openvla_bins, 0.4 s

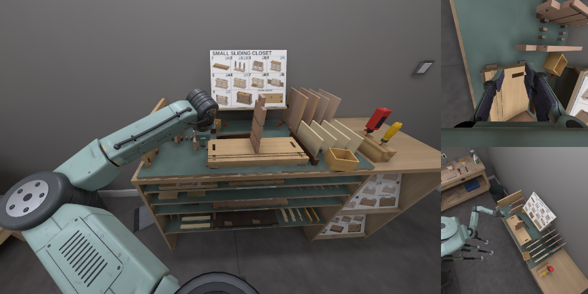R -75 -27 628, -11 35 93, -7 -93 35, 40. Base. Camera 508, 0 -80 -60

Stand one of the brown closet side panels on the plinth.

114 129 133 148 128 182 84 128 128 128
